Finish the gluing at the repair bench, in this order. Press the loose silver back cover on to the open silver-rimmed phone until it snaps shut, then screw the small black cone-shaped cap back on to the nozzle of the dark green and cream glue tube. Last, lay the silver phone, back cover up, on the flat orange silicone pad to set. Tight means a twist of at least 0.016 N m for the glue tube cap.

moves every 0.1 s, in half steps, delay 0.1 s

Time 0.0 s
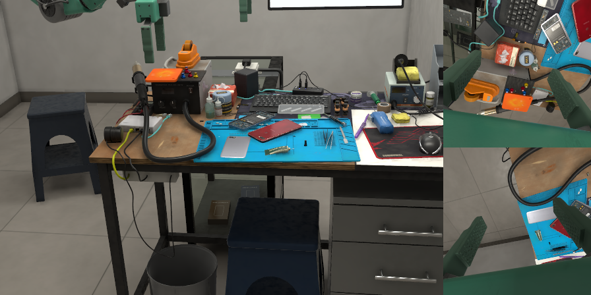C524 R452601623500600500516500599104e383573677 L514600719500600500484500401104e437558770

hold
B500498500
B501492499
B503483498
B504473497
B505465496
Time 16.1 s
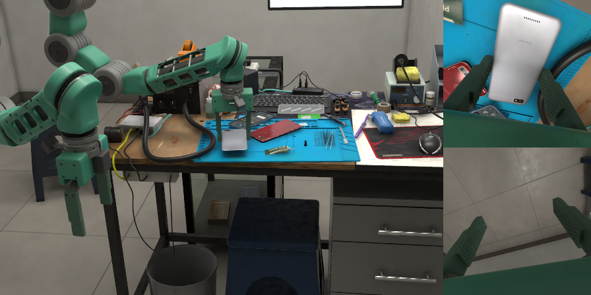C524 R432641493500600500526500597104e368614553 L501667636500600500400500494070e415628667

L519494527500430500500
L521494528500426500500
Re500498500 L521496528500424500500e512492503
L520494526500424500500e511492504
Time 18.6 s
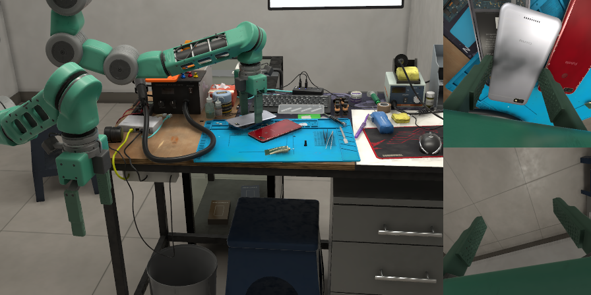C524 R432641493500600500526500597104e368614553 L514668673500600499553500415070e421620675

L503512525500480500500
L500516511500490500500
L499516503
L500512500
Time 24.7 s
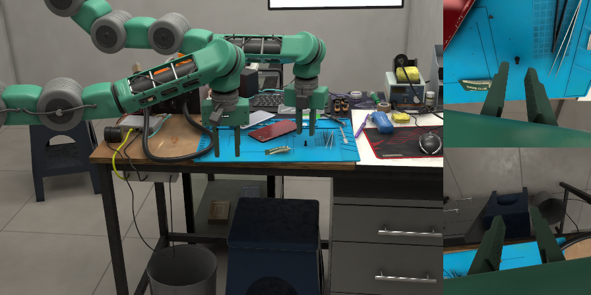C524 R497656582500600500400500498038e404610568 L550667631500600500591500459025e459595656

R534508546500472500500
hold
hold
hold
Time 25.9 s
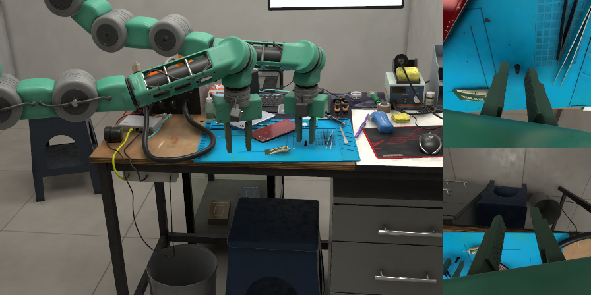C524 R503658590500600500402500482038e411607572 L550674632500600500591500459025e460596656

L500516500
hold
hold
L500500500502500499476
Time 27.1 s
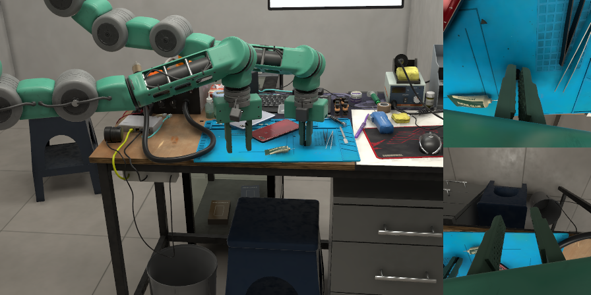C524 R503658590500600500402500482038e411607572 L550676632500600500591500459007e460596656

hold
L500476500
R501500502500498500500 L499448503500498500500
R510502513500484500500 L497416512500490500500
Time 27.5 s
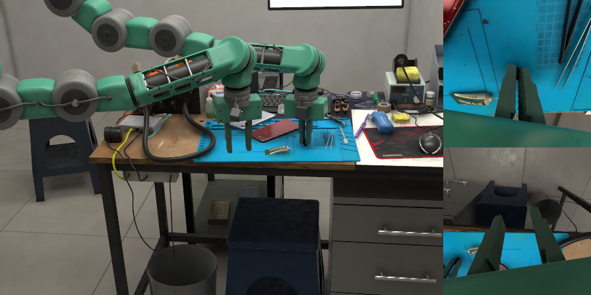C524 R503658590500600500402500482038e411607572 L550674632500600500591500459007e460596656

R521504528502468499500 L492404526500482500500
R535508548501446497500 L489394538500474500500e480482520
R544508559499432498500 L486396546501468502500e483490521
R552510566498420495500 L485394549501466502500e488484521
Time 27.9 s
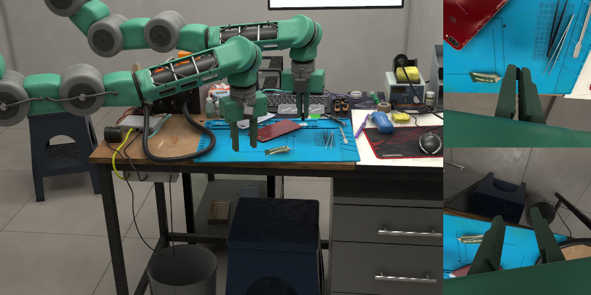C524 R508659596500600500410500457038e415604574 L548654637501600500596499471007e456593659

R557510568495418489500 L485396550501466502500e494474520
R559510568491418480500e524482538 L485392549501466502500
R559510568488418474500 L485398549501466502500
R556510565487424471500 L486412542499470503500e495458518
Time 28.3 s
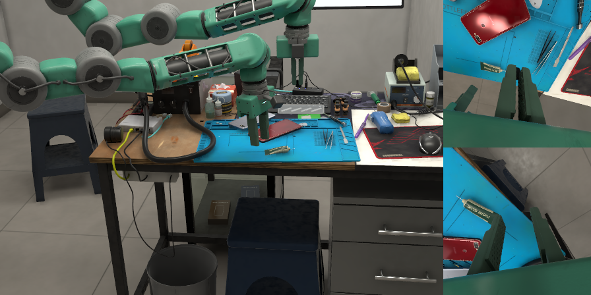C524 R520661611511599497453503412038e423597583 L545631648501600500600499497007e454587664

R554506557489432470500 L489428534498476501500e498468514
R546506547490444474500e494510511 L493458519500486500500e501484506
R534502535493458479500 Le499492503
R517500519494478487500 L499502498501498502500
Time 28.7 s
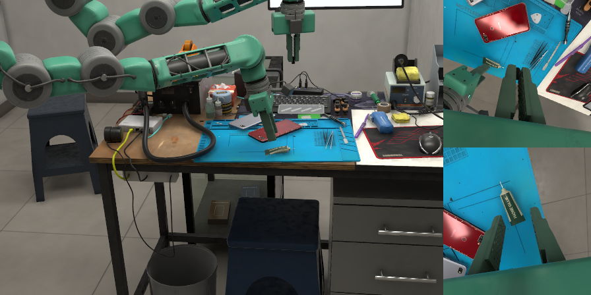C524 R528662620528596498488501401038e423598586 L544621653500600500600500508007e453583666

R507502506498492495500
hold
hold
hold
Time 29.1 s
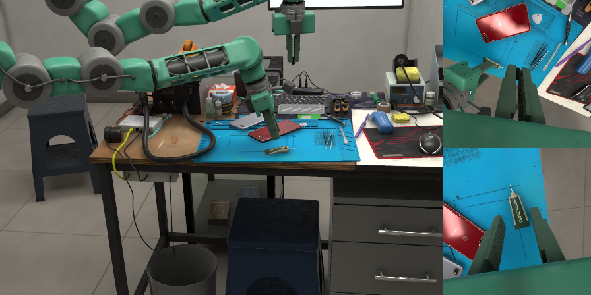C524 R530662622531595498494500400038e423598587 L544622652500600500600500509007e453582666

hold
R504518500500496500500
R509536500501492502500
R511548500501492502500
R512540501502494499500
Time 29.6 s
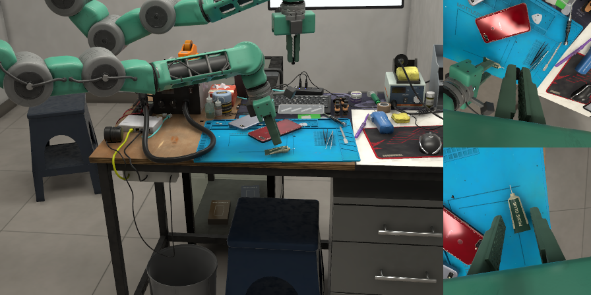C524 R531667622531595499498500400038e424598587 L544622652500600500600500509007e453582666

R512538501
R509532500
R507518501500500500500
L501498502
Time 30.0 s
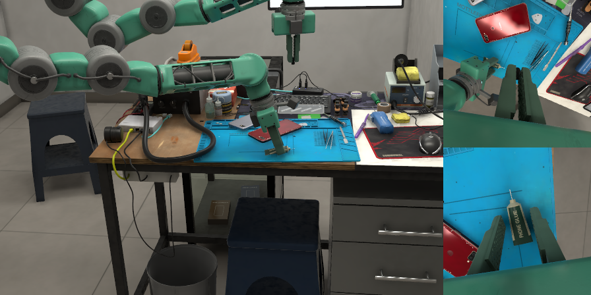C524 R533674622531595500499501400038e426597588 L544622652500600500600500509007e453582666

R502500499
R499502498500500500483
hold
hold
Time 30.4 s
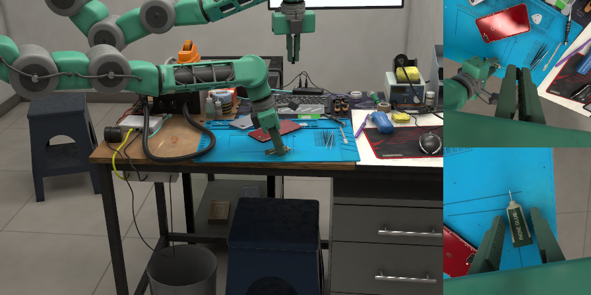C524 R533674622531595500500501400038e427597588 L544621653500600500600500509007e453582666

hold
hold
hold
hold
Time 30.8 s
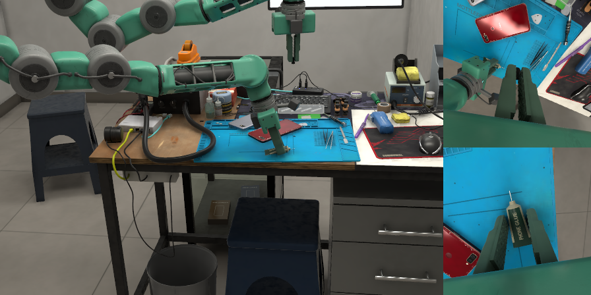C524 R533674622531595500499501400025e427597588 L544621653500600500600500509007e453582666

hold
hold
hold
R503474501500500496500
R504452500500500489500
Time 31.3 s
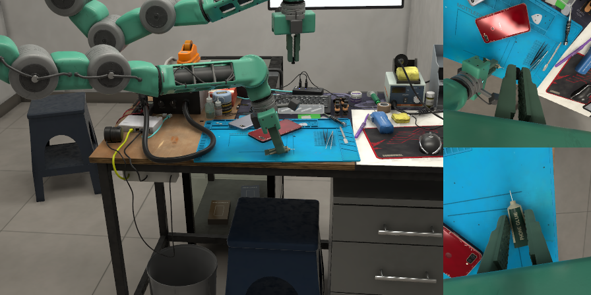C524 R533674622531595500499501400023e427597588 L544621653500600500600500509007e453582666

R510440502500500476500e454552490 Le500498500
R510450502499500463500
R512452503500500452500
R515448504500500441500
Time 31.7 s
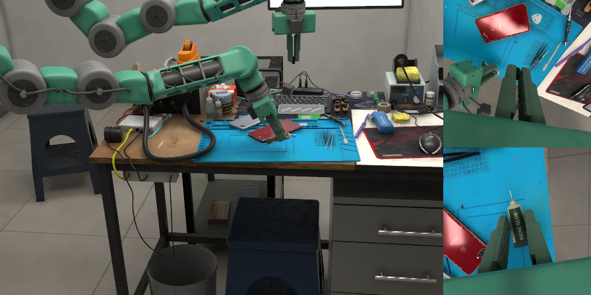C524 R535662622552585500500500400023e415610585 L544621653500600500600500509007e453582666

R519444503499502435500
R518442505498502433500
R518438505500500432500
R515438504499500430500
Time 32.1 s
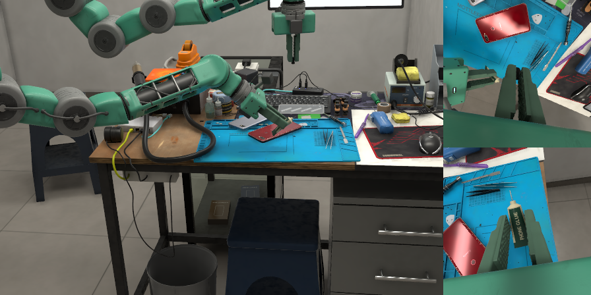C524 R539651623584555499499500400023e401623582 L544621653500600500600500509007e453582666

R511438504499500430500 L498500490500502500500
R507440506500500432500 L490498469500508500500
R505438506499500435500e482524495 L487496451501512497500e493508479
R502446505500500441500e491506500 L484494441501514497500e491510475
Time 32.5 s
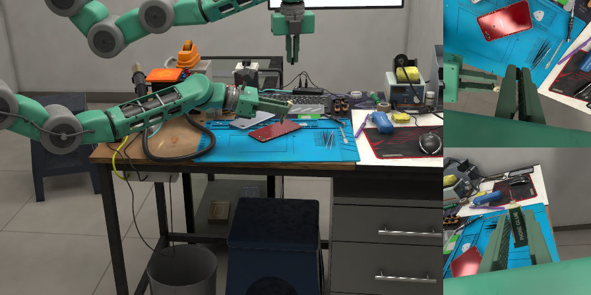C524 R541639623599513498498500400023e394631580 L542621647500600500600500505007e452582664

R501450506499500445500e498496501 L484494441500514500500e494504476
R499456507499498450500 L483494438500514500500
R499456507500498452500 L482492431500516500500
R498464505500500461500 L481492429499518498500
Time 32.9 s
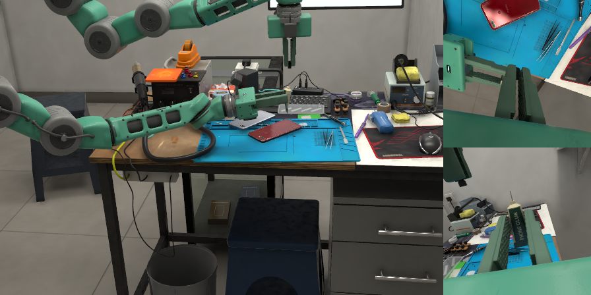C524 R540630624598482498498500400023e395631580 L539620637501600501600499496007e451583660

R499482503499500478500 L483494433500516500500
R499494503 L486496454500512500500
L491498475
hold
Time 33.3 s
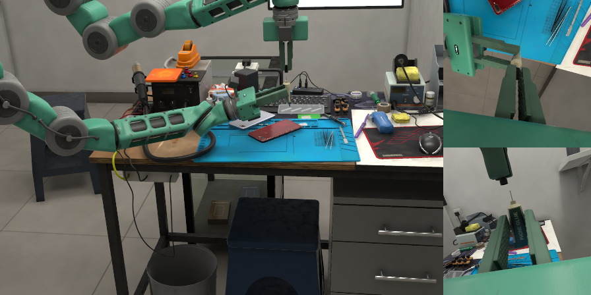C524 R540627624595469498498500400023e397632582 L536619625502600501599499486007e450582655

hold
hold
hold
L502508499
L502518499
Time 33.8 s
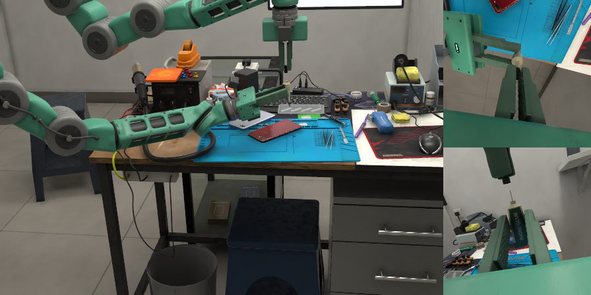C524 R540627625595469498498500400023e397632582 L536619625501600500599499486007e449582655

L502524499
L500522500
L500520500
L500516500502506499500
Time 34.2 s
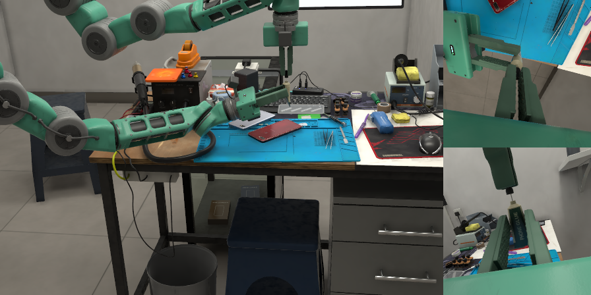C524 R540627625595469498498500400023e397632582 L536623625501600500599499486007e449585655

L502512499502536499500
L502506499502572499500
Re500498500 L500502500501600502500e506524499
L500500500503614501500
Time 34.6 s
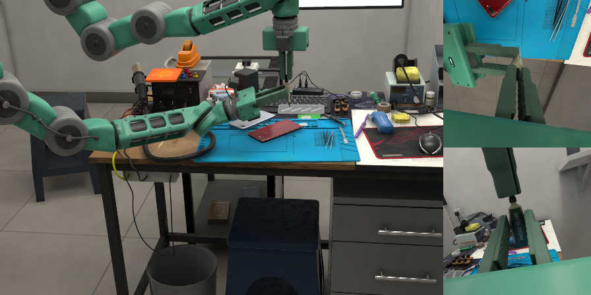C524 R540627624595469498498500400023e397632582 L536625625502600501593499463006e449587655

R500498500 L500500500503620501500
L502502499503620501500
L502502499503620501500
L500502500503622501500e504508498
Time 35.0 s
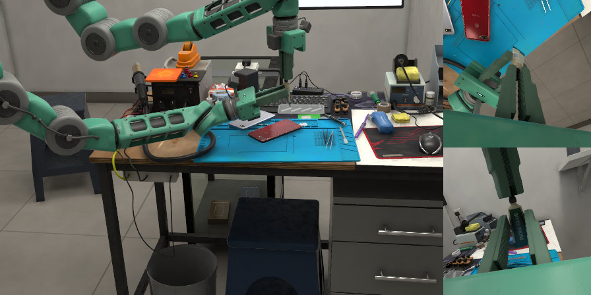C524 R540627625595469498498500400023e397632582 L536625625502600501529500404006e451592654

L500500500502622499500e500502500
L500502500503620501500
Re500502500 L500502500503622501500e498500501
L500502500503622501500e500498500
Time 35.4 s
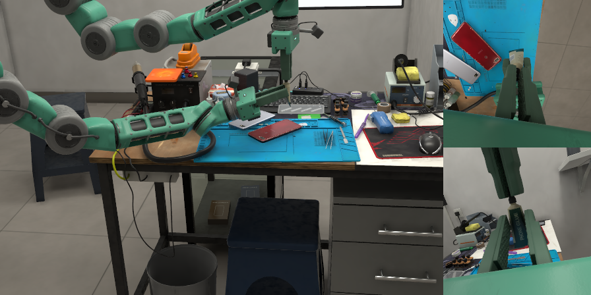C524 R540627625595469498498500400023e398632582 L536625624502600501448501414006e451592654

L500500500502620499500
Re500502500 L500502500503620501500e498504501
L500500500503622501500e500500500
L500502500503622501500e500496500
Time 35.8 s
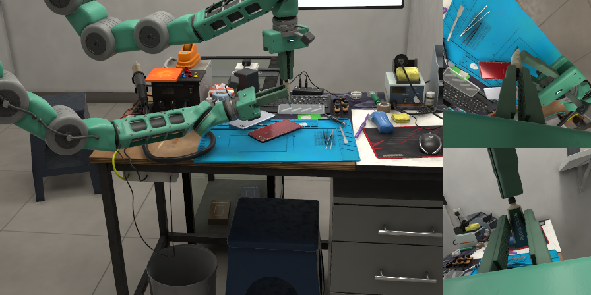C524 R540627625595469498498500400023e397632582 L536625624502600501402502480006e451592654

L500500500502622499500e498502501
L498502501503622501500e498502501
L498502501503622501500e500504500
L501502502503624501500e500504500
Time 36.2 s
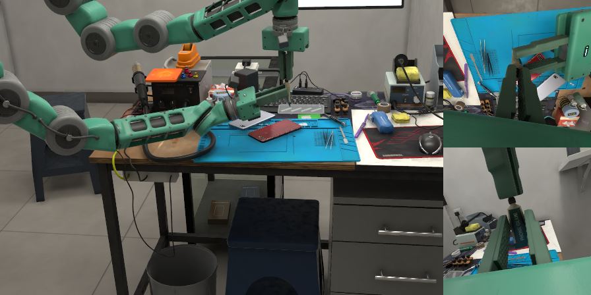C524 R540627625595469498498500400023e397632582 L536625624502600501419501559006e451592654

L501500502502622499500e500502500
L501502502503622501500e500500500
L500502500503622501500e500498500
L500502500503622501500
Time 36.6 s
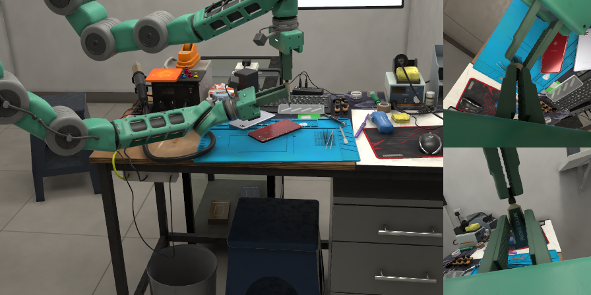C524 R540627625595469498498500400023e397632582 L536625625502600501480500598006e451592654

Re500502500 L500500500503620501500e498502501
L500502500503620501500
L500502500501612502500
L500500500500598500500
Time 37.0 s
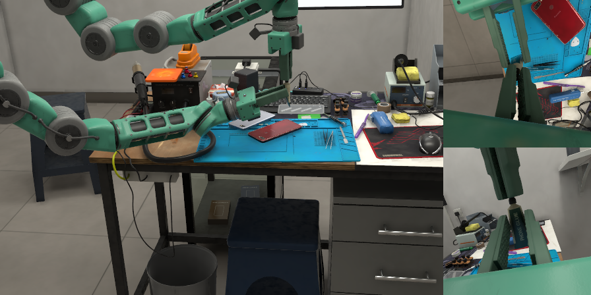C524 R540627625595469498498501400023e397632582 L536625625502600501567498574006e451594654

L501500502500560500500
hold
L500502500500504500500
hold
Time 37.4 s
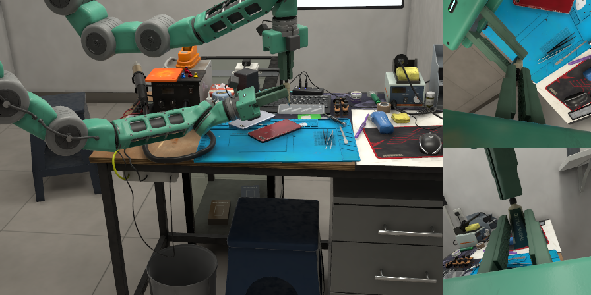C524 R540627625595469498498500400023e397632582 L536625625502600500589498546006e451595654

hold
L500500500500500500510
L500500500500500500509
hold
hold
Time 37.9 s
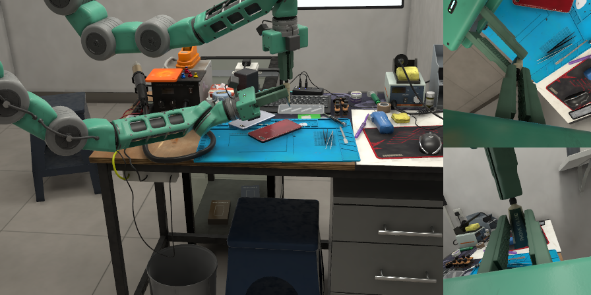C524 R540627625595469498498500400023e397632582 L536625625502600500589498546006e451595654

hold
hold
L500500500500480500500
L500500500500446500500
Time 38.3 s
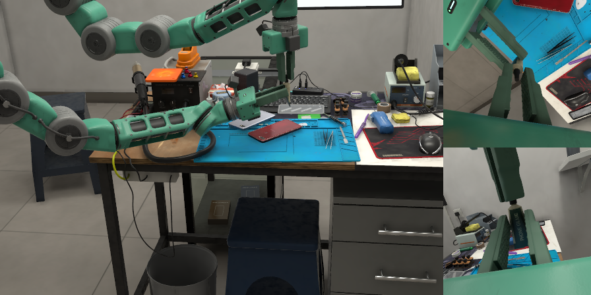C524 R540627625595469498498500400023e397632582 L536625625502600500588498547015e451595654

L500500500500410500500
L500500500497388499500
L500500500497376499500
L500500500497372499500
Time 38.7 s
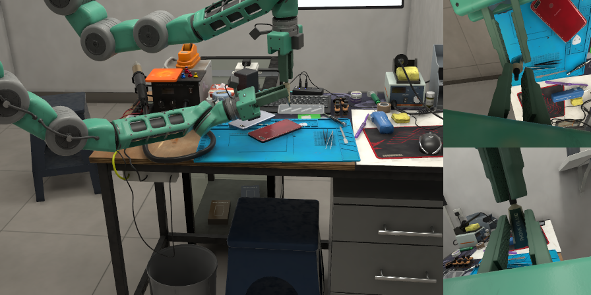C524 R540627625595469498498500400023e397632582 L536625625502600500544499590015e450592654

L502498499497370499500
L502498499497372499500
L500500500497372499500e498484501
L500500500497372499500e500494500
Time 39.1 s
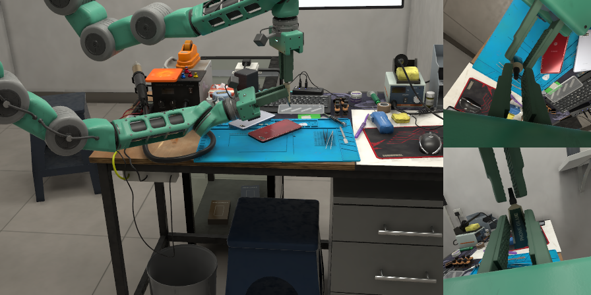C524 R540627625595469498498500400023e397632582 L536625625502600501449501586015e449586655

L500502500497372499500e502502499
L500498500497372499500e502500499
L500500500497372499500e502500499
L500500500497372499500e500498500
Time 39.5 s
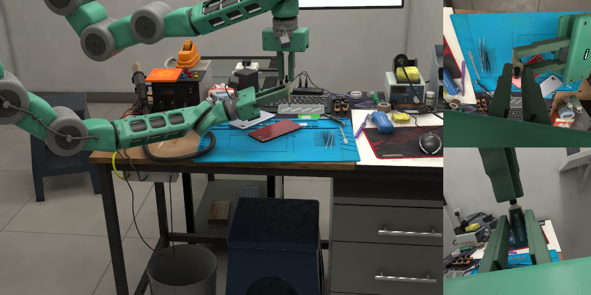C524 R540627625595469498498500400023e397632582 L536625625502600500403502526015e449586655

L500500500498372501500e502500499
L500500500497372499500
L500500500497370499500e498494501
L500500500497372499500e498500501
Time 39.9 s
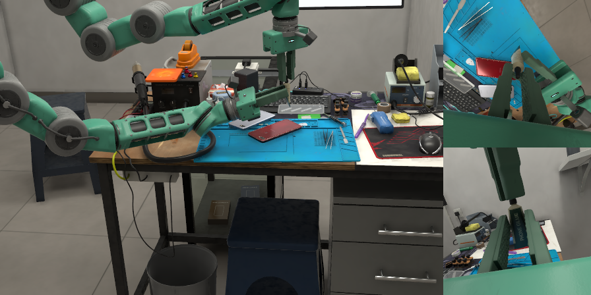C524 R540627625595469498498500400023e397633582 L536625625502600501419502442015e449586655

L500500500498380501500e500500500
L500500500497390499500e500502500
L500500500498418501485
Re500500500 L500502500500458500500e502504499
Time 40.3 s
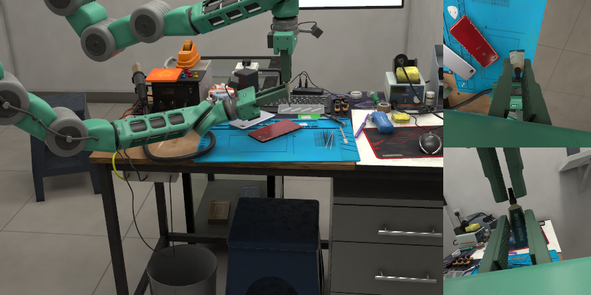C524 R540627625595469498498500400023e397633582 L536625625502600500485501401015e449585655

hold
hold
hold
hold
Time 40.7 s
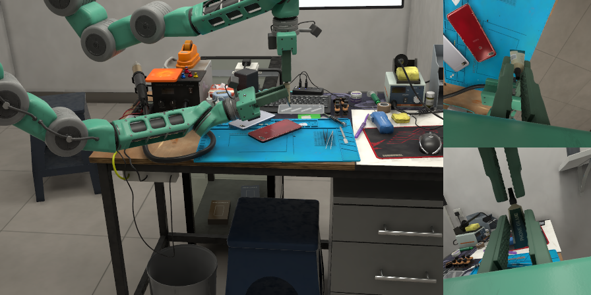C524 R540627625595469498498500400023e397633582 L536625625502600501496501400007e449586655

hold
hold
L500500500500520500500
L500500500500554500500
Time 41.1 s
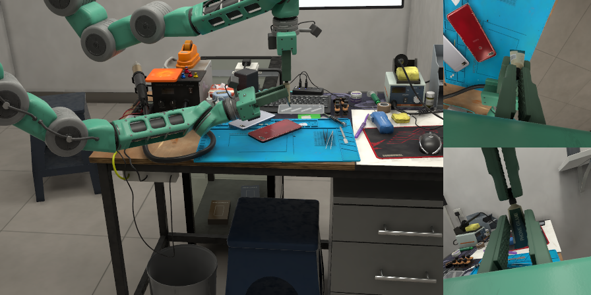C524 R540627625595469498498500400023e397633582 L536625625502600501495501400006e449586655

L500500500501588502500
L500500500503608501500
L501500502503618501500
Re500498500 L500500500503620501500e507528497
